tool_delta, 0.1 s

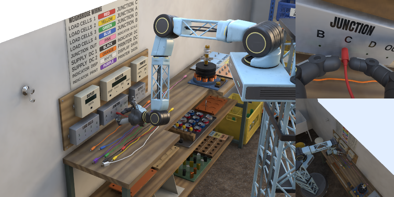R -144 1154 2081, -77 26 58, 55 -21 81, 12, tips 0 -19 158, 30 124 157, 0 16 160, -30 122 160. Base. Camera 2041, 0 45 89, 100 -1 0

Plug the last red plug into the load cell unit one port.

R511500480500500500499t500500500i500500500m500500500r500504496 B500500500
